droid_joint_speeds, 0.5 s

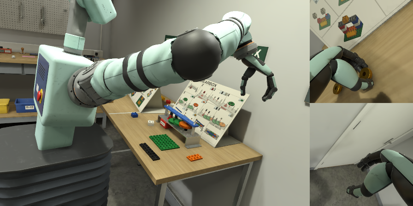R joints 137 100 -106 106 -145 125 -142, 449 -460 343, 0 0 -100, 51 -86 0, 46, tips 13 10 105, 20 68 106, 5 69 106. L joints 17 53 22 78 81 -84 6, 489 578 14, 1 0 -100, -100 -1 -1, 23, tips 13 -19 105, 20 -55 106, 5 -55 106. Torso joints 231. Base. Camera -141 -779 466, 56 77 -30, 82 -55 13

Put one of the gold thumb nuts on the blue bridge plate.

[0.00, 0.00, 0.00, 0.00, 0.00, 0.00, 0.00, 0.43, 0.000, 0.000, 0.000, 0.000, 0.000, 0.000, 0.000, 0.000, 0.000, 0.01, 0.01, 0.01, 0.02, 0.01, -0.04, 0.03, 0.92, 0.002, -0.026, -0.007, -0.002, 0.006, -0.004, 0.000, 0.004, -0.005, 0.000, 0.000, 0.000, 0.000]
